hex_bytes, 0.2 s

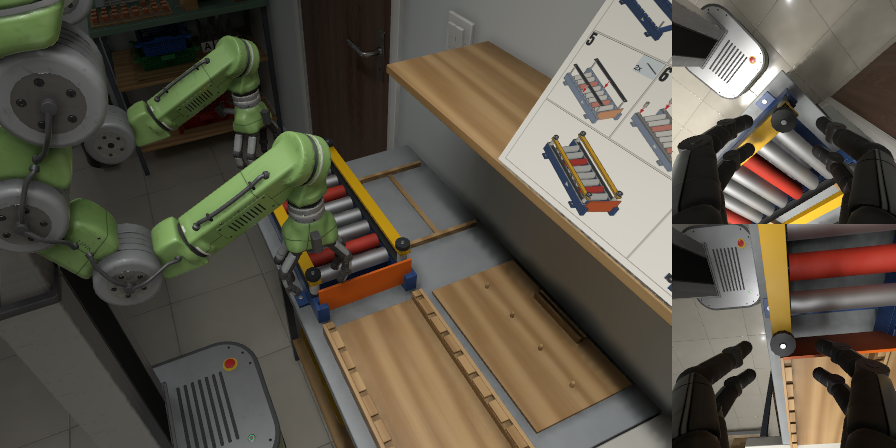R -68 684 595, 2 100 -6, 95 0 33, 69, tips 18 -43 147, 18 43 147, -18 42 146, -18 -42 146. L -211 684 975, 6 100 -3, 41 0 91, 69, tips 19 43 146, 18 -43 147, -18 -43 147, -18 42 146. Base. Camera 799, -3 68 73, 100 5 0

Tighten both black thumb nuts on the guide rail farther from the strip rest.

7FF83F6D27F87FF77271D8008008008008008008008008008008008007AF8226D67F67FE772721800800800800800800800800800800800800800800800
